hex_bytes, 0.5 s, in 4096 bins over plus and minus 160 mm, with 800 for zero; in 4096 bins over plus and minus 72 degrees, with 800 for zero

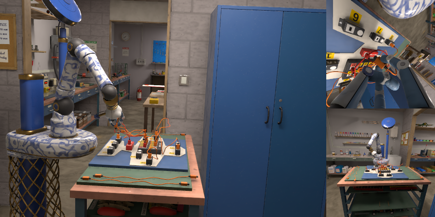R -243 365 1708, 5 76 64, 3 -65 76, 21, tips 0 28 101, 14 0 147, -14 3 147. Base. Camera 555, 1 15 99, 100 -4 0

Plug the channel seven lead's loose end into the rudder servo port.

8B6796C1A6997E97FCF4C800800800800800800800800800800800800
